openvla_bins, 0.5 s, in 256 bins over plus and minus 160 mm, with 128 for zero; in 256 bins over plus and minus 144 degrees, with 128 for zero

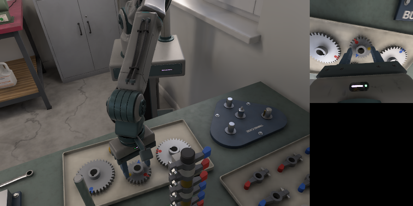R -51 182 661, 5 79 62, -84 37 -40, 58. Camera 584, -6 -78 -62

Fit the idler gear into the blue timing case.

129 130 129 128 128 128 54
